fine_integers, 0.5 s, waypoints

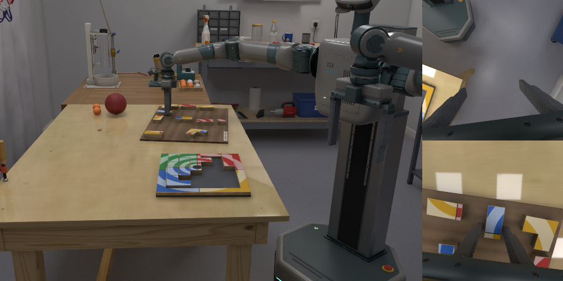R 405 -829 34, 0 0 -100, -61 -79 0, 53. L 602 425 259, 0 0 -100, 0 100 0, 128. Base. Camera 1484 1032 620, -56 -76 -33, -81 58 2
40467,-82857,3395,29694,-10205,-71,5306,60248,42503,25913,14,-31398,-20,12800,0,0,0

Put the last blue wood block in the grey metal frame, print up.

40471,-82891,3680,29698,-10208,-69,2606,60264,42493,25910,15,-31399,-5,12800,1,2,0
